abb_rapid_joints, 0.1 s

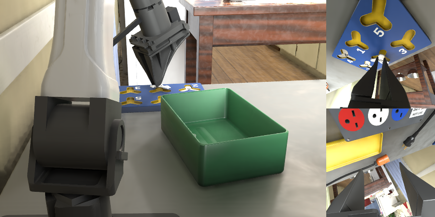R joints -29 -11 120 53 52 -36, 322 -349 114, 50 43 -75, -30 90 31, 75. L joints 7 26 92 48 73 -46, 466 234 35, 21 -31 -93, 82 57 -1, 11. Camera -246 215 267, 93 0 -38, 0 -100 -1
T_ROB_R: MoveAbsJ [-29.3,-10.8,120.3,53.5,51.9,-35.6], vmax, fine, tool0;
T_ROB_R: g_MoveTo 75.0;
T_ROB_L: MoveAbsJ [6.8,25.7,92.2,47.6,73.5,-46.2], vmax, fine, tool0;
T_ROB_L: g_MoveTo 10.8;

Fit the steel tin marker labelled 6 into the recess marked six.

T_ROB_L: MoveAbsJ [6.8,25.7,91.8,47.5,73.4,-46.3], vmax, fine, tool0;
T_ROB_L: g_MoveTo 0.8;
